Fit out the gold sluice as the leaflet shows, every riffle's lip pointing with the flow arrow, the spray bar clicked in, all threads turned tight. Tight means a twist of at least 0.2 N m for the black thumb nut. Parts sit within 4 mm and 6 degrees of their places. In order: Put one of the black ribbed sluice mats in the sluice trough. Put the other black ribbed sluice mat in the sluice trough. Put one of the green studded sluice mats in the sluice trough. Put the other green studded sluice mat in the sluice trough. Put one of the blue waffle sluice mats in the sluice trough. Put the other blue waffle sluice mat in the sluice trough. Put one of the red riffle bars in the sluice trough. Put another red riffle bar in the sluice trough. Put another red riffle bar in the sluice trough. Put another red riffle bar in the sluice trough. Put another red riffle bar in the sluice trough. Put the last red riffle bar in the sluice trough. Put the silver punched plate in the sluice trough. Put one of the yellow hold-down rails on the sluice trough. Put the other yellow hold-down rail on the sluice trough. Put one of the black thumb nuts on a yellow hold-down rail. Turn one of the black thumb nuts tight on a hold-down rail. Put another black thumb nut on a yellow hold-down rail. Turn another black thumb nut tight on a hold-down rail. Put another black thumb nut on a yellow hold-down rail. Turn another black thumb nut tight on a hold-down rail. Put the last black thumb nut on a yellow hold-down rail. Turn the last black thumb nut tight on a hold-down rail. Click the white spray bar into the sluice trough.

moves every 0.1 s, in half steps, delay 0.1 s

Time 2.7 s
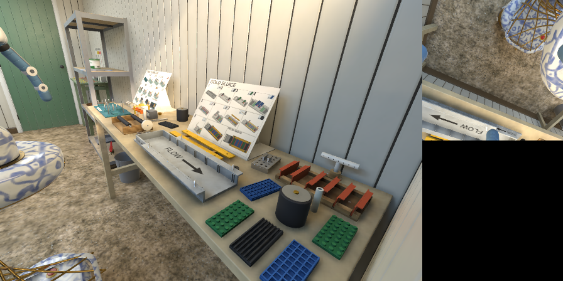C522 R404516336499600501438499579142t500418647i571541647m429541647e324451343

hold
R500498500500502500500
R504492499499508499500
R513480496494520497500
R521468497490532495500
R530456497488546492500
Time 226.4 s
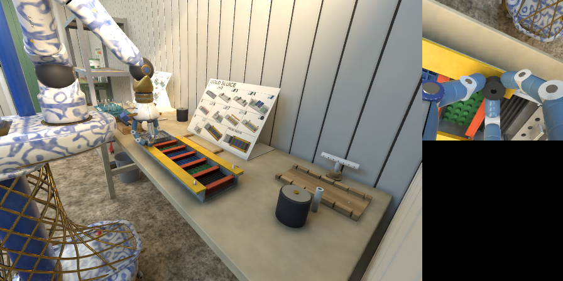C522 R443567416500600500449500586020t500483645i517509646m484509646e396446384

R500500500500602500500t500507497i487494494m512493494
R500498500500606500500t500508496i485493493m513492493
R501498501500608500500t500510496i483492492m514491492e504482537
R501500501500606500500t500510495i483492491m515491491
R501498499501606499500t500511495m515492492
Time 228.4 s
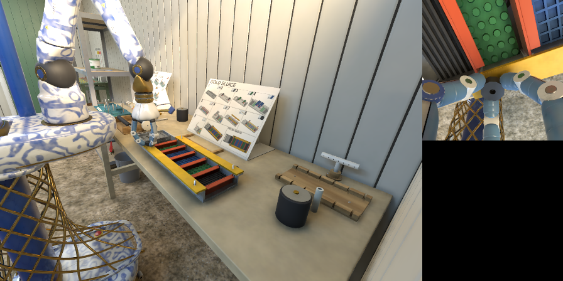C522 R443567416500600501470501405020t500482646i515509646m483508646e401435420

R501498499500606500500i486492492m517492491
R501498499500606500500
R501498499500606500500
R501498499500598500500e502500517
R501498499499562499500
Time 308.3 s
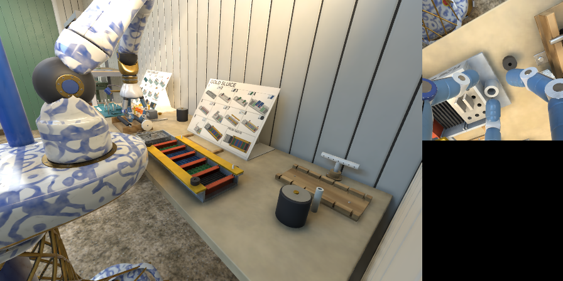C522 R419556455500600500531500595034t500475646i522512647m478513647e454445404

B500454500
B500460500
B500466500
B500472500
B500479500
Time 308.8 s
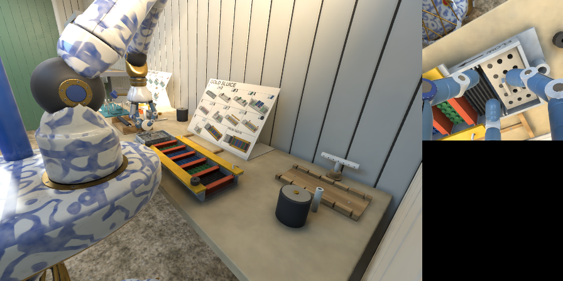C522 R433557438500600500531500595034t500475646i522512647m478513647e468445386

B500486500
B500494500
hold
hold
hold
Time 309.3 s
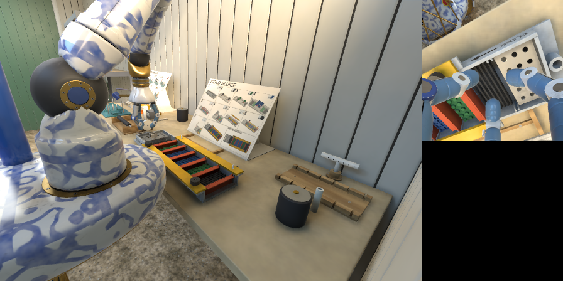C522 R436557435500600500531500595034t500475646i522512647m478513647e472445381

R481500529
R461502564
R446508589
R438514598e468560587
R435526601e461570588
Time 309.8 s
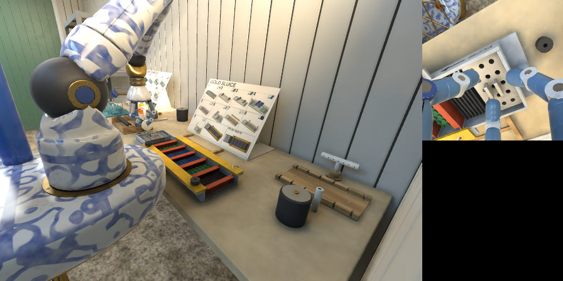C522 R427558449500600500531500595034t500475646i522512647m478513647e469451391

R438540595e453572582
R455550566501502499500e461562561
R475552537
R489534518
hold
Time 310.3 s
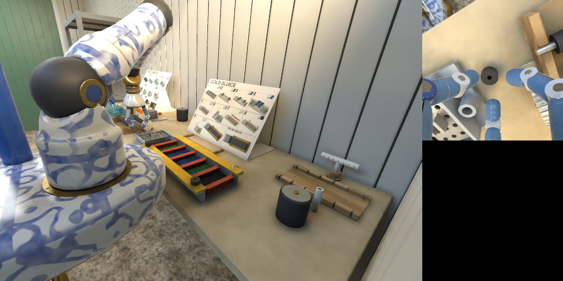C522 R415569467500600499532501595034t500475646i522512647m478513647e459469410

hold
hold
hold
R512512492501502501500
R520524487
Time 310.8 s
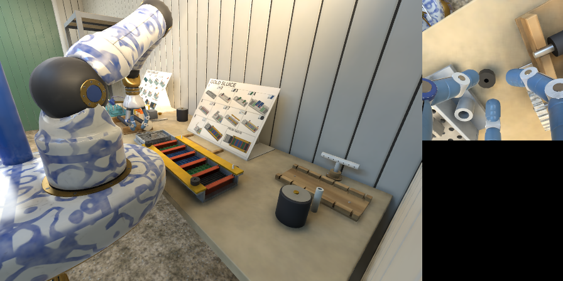C522 R415570468500600500532500595034t500475646i522512647m478513647e459470411

R516518491500502500500
hold
hold
hold
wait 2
R500504500500502500500
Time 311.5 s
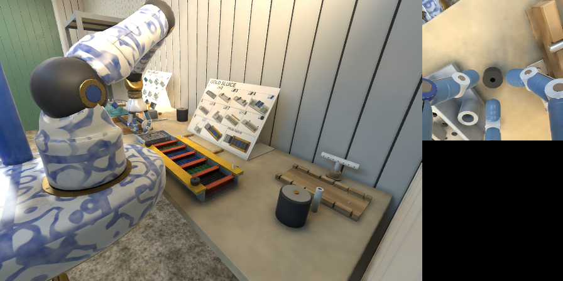C522 R418573466500600500533500594034t500475646i522512647m478513647e460470411

R500510500
R500522500
R500530500
R500520500
hold
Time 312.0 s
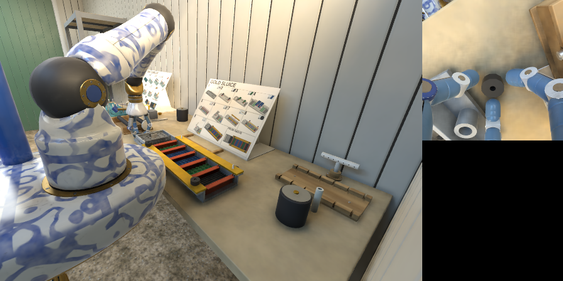C522 R418578466500600500534500594034t500475646i522512647m478513647e460472412

hold
hold
R500500500
hold
R500502497
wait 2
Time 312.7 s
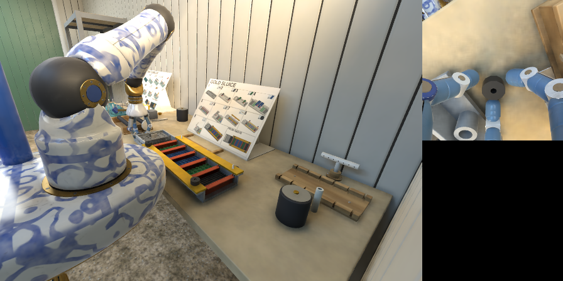C522 R418578466500600500534500594034t500475646i522512647m478513647e460472412

hold
Rt500505500i495498500m505497500
Rt500510500i490495500m510494500
Rt500511500i490495500m510494500
Rt500503499i495497498m505497498
Rt500506496i490494493m510494493
Rt500511493i484491489m516491489
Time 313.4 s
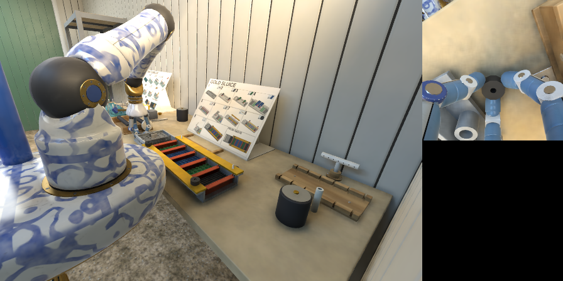C522 R418578466500600500534500594021t500482647i517510648m484510648e460472412

Ri485492491m515491491
R500498500m514492492
hold
hold
hold
R503474500500492500500
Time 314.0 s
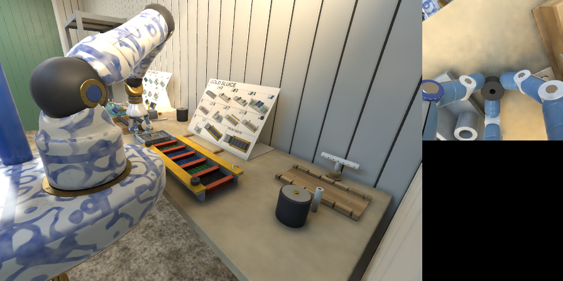C522 R418578466500600500534500594019t500482646i516509646m485509646e460472412

R507448496500478500500
R525430485500450500500e537470469
R546424476500424500500e555470457
R563436468499410499500e564474451
R571456464499406499500e568484453
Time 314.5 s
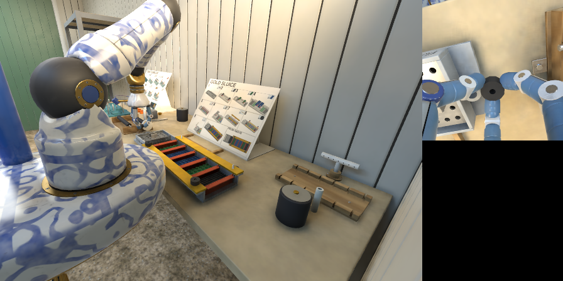C522 R423564463500600501499499600019t500482645i516509646m485509646e467466405

R574472462497406500500e570494452
R575484460497406500500e567502452
R574490462499406499500e567508452
R574492462499408499500e566512450
R577496459499406499500e564514446
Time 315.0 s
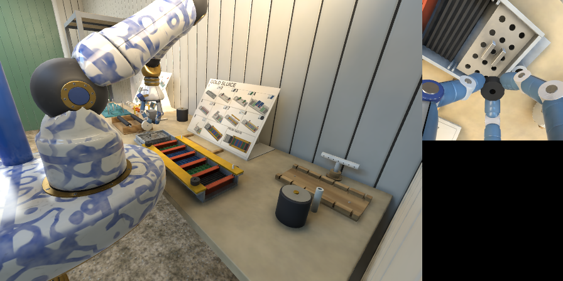C522 R443557453500600501422499563019t500482645i516509646m485509646e486464392

R578498458499408499500e562518443
R581500455500408500500e560522436
R584500455500412500500e558524433
R574500462499428499500e545520442
R555500471499450499500
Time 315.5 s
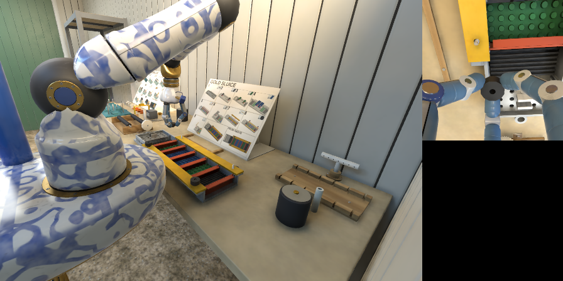C522 R464556441499600501402499482019t500482645i516509646m485509646e503469374

R529500484499476499500
hold
hold
hold
R501520499
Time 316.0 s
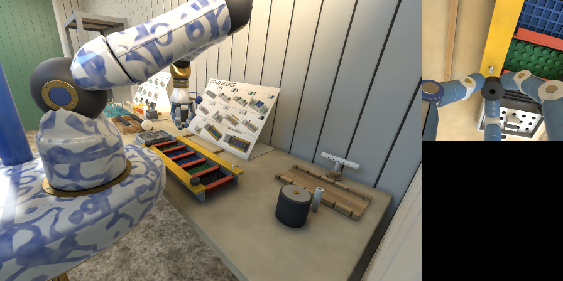C522 R472556437500600500408500460019t500482645i516509646m485509646e507470369

R504536499
R503532500
R500520500
R499512501
R499508501
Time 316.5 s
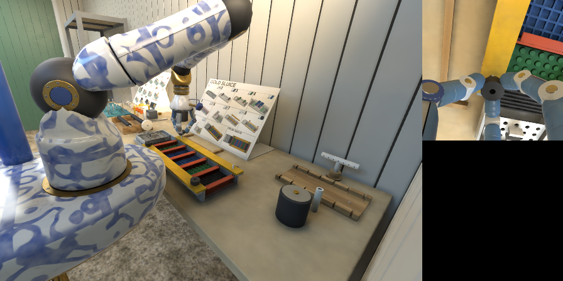C522 R473563437500600500408500460019t500482645i516509646m485509646e508473370

R499508501
R499508499
hold
R500506500i486492493m514493493
hold
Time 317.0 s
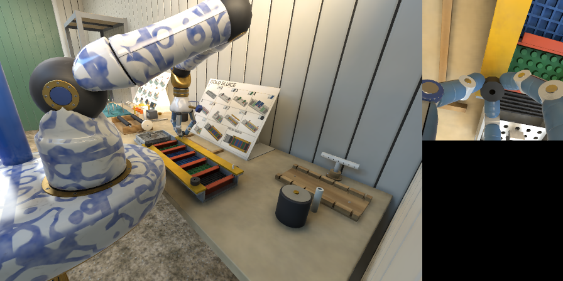C522 R472564437500600500408500460019t500482645i516508645m485508645e508473371

hold
R500506503
hold
hold
R497506503
